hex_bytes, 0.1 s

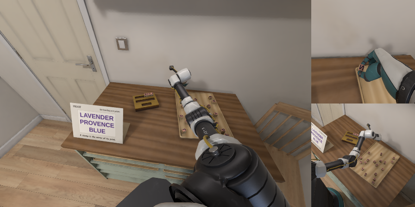R 182 532 756, -25 94 23, 62 -2 79, 9, tips 15 29 124, 16 63 125, 7 45 63, -10 42 56, -22 42 51. Base. Head -40 42. Camera 1470, 1 69 72, 100 -1 0

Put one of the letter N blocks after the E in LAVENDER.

8C373482481880B70DFFF800800800800800800800800800800800800800800800800800800800800
